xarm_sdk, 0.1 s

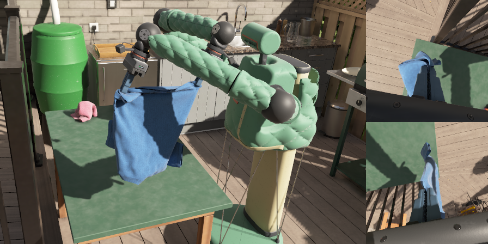R 575 290 1355, 43 0 -90, 0 100 -1, 3. L 871 290 1356, 42 0 -91, 0 -100 0, 3. Base. Camera 1232 1521 1856, -40 -81 -44, -91 41 7
right.set_servo_cartesian([574.6, 289.8, 1354.8, -179.6, 25.3, -179.6])
right.set_gripper_position(25)
left.set_servo_cartesian([871.0, 290.2, 1355.6, 179.9, -25.0, 0.1])
left.set_gripper_position(21)
base.move(0.0, 0.0, 0.0)

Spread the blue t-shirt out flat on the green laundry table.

right.set_servo_cartesian([574.5, 290.8, 1354.6, -179.6, 25.2, -179.5])
right.set_gripper_position(47)
left.set_servo_cartesian([871.4, 291.1, 1355.4, 179.8, -25.1, 0.1])
left.set_gripper_position(8)
